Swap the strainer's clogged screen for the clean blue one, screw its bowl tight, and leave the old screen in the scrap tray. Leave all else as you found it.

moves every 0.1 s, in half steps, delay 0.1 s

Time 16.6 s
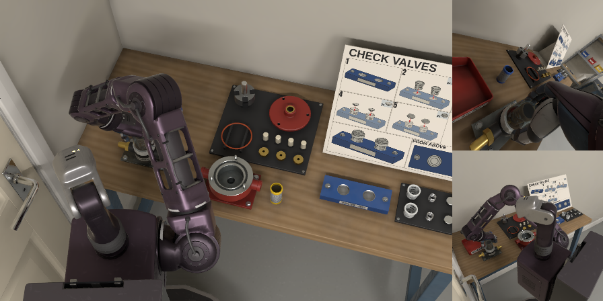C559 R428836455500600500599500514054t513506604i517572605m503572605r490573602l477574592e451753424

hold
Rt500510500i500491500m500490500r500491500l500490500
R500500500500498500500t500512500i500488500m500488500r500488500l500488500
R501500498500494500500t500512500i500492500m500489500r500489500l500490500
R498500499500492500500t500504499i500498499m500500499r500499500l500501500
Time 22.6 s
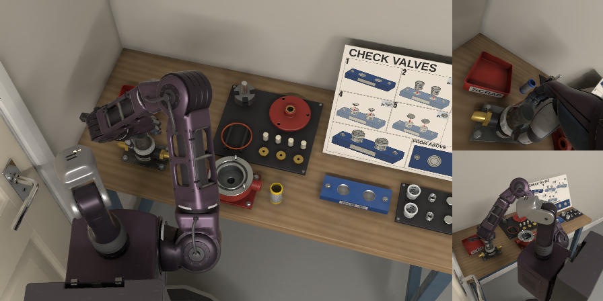C559 R428835455500600500572500570053t512506604i518572606m503572606r489572602l477574592e466751425

R500502500498604499500e425510491
R497500501498574499500e441500485
R496498500500532500500
hold
R501500498
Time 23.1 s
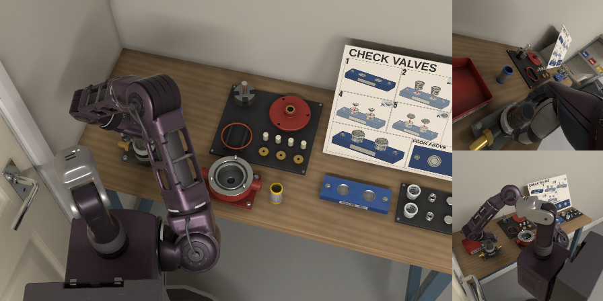C559 R428835455500600500599500514053t512506604i518572606m503572606r489572602l477574592e451752423

Rt500503500i500499499m500497499r500498500l500498500
Rt500513500i500489499m500488499r500488500l500489500
R501498498500496500500i500489500m500488500l500489500
R501500498500494500500t500505500i500498500m501500500r500495500l500496499
R498500499500490500500t501516497i499493499m501499499
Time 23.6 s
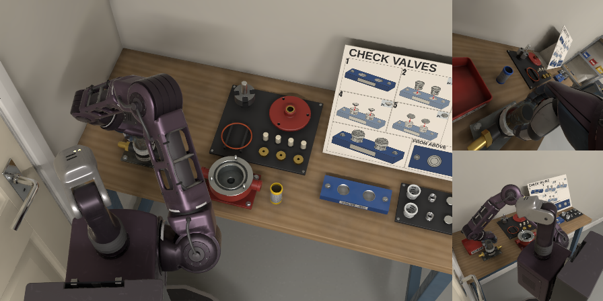C559 R428835455500600500599500515041t512513605i518567605m503566606r489564603l477565592e451752423

R497500498501462498500t503531491i499486497m501496498e529502511
R499500497501424498500t503535488i499481497m500491498l500501500e563504520
R501498498500402500500i500480496e565490505
R502498501499396502500t503535487i500475495m500486497r500496500l500496500
R502500501500394500500e568480488
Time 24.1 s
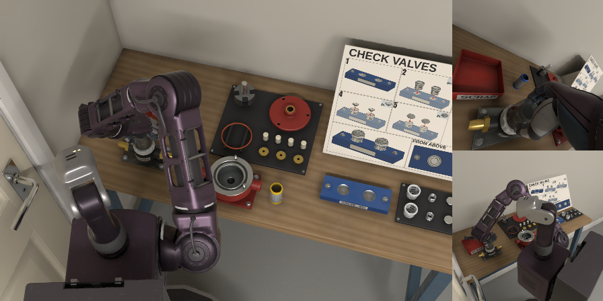C559 R428835454500600500574500567039t513516604i517568605m503567605r489564603l477566591e461751425

R500500500500394500500e592502503
R500500500500394500500
R500500500499396502500
R500500500499396502500
R500500500500396500500e607540494
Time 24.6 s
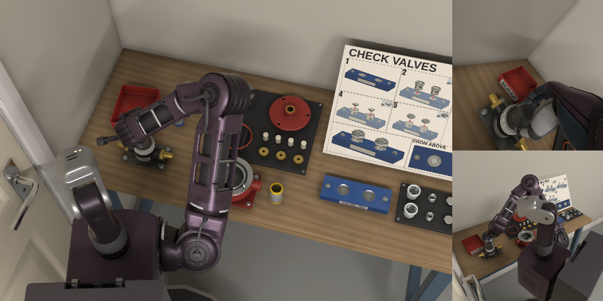C559 R429835454500600500497500600039t513516604i518567605m502566605r489560603l477562591e484752425

R500500500500404500500t503534487i499478495m501488497
R498500499500412500500
R498502499498422499500t502533488m501489497
R497500501500428500500e532528501
R497500501502432501500e551576520
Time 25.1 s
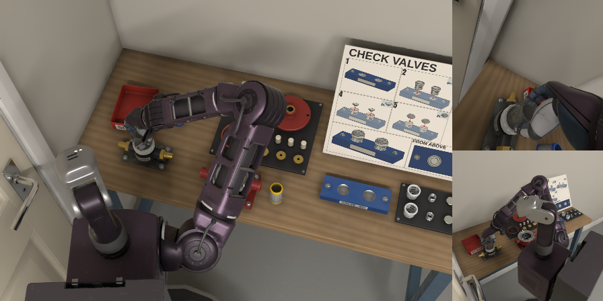C559 R429835454501600500419501559039t512515604i518567605m502566605r489560603l477562591e502758422

R497500501499432502500e557608530
R497500501498422499500e535614535
R497498501498408499500i498479495
R498498499498400499500
R497498498500396500500
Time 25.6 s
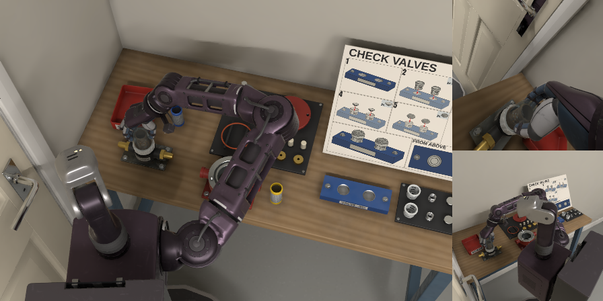C559 R429835455500600500400500491039t513515604i518567605m502566605r489560603l477562591e511782429

R497496498500392500500e434530542
R497496498498392499500e420490535
R497496498498424499500t502534487i500477495m502488497e434476523
R497494498498466499500
hold
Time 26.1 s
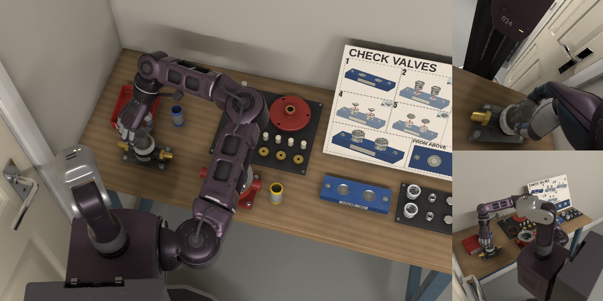C559 R429835455499600500438500422039t513515604i518567605m503566605r489560603l477562591e496787438

R498496496501498498500
hold
Rt502531490i499480496m500489497
Rt501515497i499491499m500495499
R498498496500504500500t500499500i500501500m500501500e498490499
R498500496500506500500t500498500i500503500m501503500r500503500l500503500e502488497
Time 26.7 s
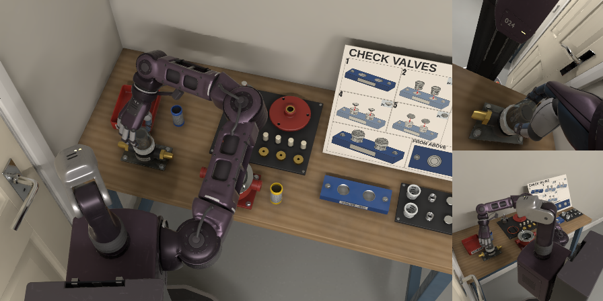C559 R429835455500600500439500421039t512515604i519568605m503567605r489560603l477562591e495786439

R498500496500510500500t500496500i500505500m500505500r500505500l500505500
R499502497500536500500t500490500i499509500m500508500r500512500l500511500
R499502497501574498500i499504500m500504500e552480473
R500498496501598498500t501495500i499499500m500501500l500505500
R499498497500604500500t501500500e553448455
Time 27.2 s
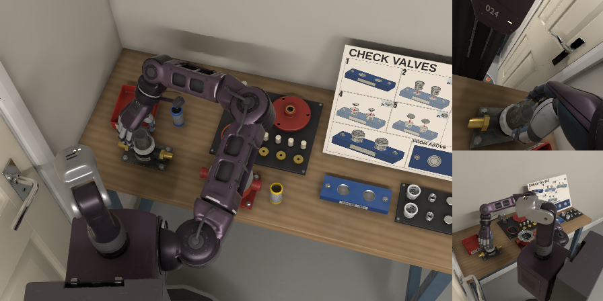C559 R429835455501600500418501442057t512505605i518576606m503574605r489570603l477572592e501783435

R498498499499604502500t500502500l500501500
R497498498502602501500t500502500m500499500l500501500e496396450
R496498495502584501500
R496498495502554501500
R499498497500536500500
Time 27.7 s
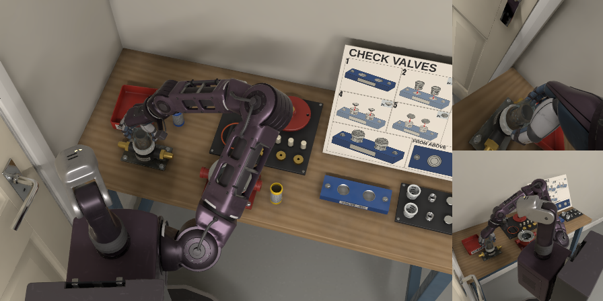C559 R429835455501600500402501522054t513506605i518572606m503573605r489572603l477574591e504762424

R500500500500532500500
R500500500500530500500e446448476
R499498497500530500500e469472486
R499500497498530499500
R498502496498548499500
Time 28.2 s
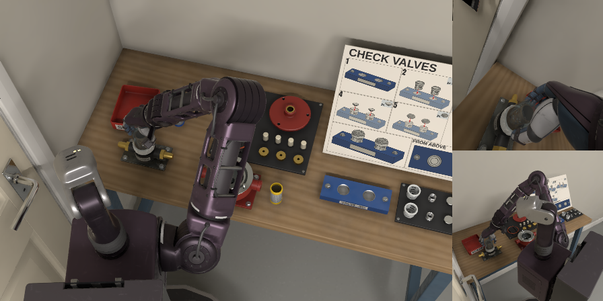C559 R429835454500600500415500553054t513506605i518572606m503572605r489572603l477574591e492747417

R496500500501576498500e540556534
R496496502503596499500e509548539
R496496502502604501500
R496498500502604501500e417488519
R496500500501604498500
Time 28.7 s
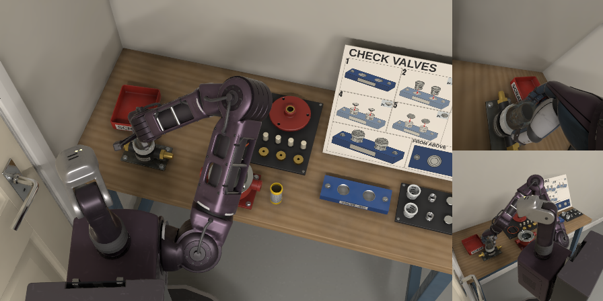C559 R429835454500600500471500596054t513506605i518572606m503572605r489572603l477574591e493755424

R497500498499606497500e392480504
R497502498498608499500e392482496
R498500499500606500500e392482485
R498500499501606498500
R498500499501606498500
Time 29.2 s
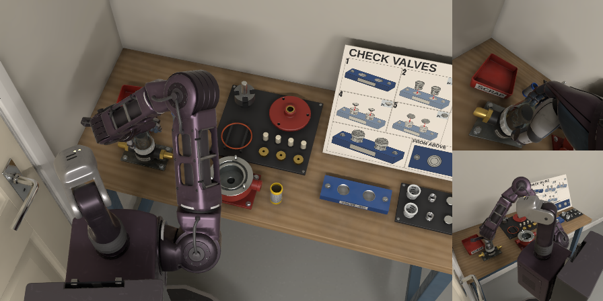C559 R429835455499600500562500579054t513506605i518572606m503572605r489572603l477574591e467750425

R498502499498604499500e428512495
R498500499498580499500e435500483
R496496500500540500500
R498498499
hold
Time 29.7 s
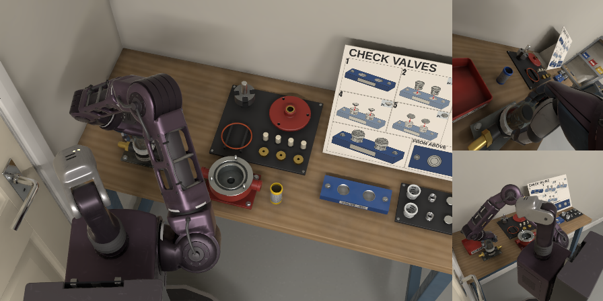C559 R428835455500600500599500514054t513506605i518572606m503572605r489572603l477574591e451752423

hold
hold
R499500497500498500500t500506500i500495500m500494500r500495500l500493500
R499500497500496500500t500512500i500489500m500488500r500489500l500488500
R498498499500492500500i500489500m500488500r500488500l500489500
